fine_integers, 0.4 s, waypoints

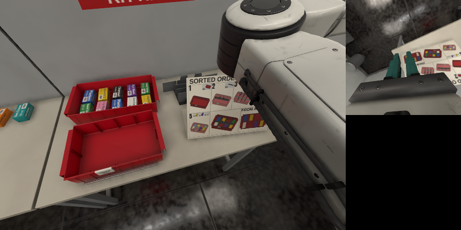R 615 -294 1159, 0 0 -100, 18 98 0, 17. Base. Head -11 54. Camera 514 181 1426, 58 -11 -81, -19 -98 0
61521,-29361,115878,2828,31257,9,1737,0,0,0,-1933,9414

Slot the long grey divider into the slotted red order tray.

61564,-29381,115847,2832,31264,5,1737,5302,1878,506,-1933,9413
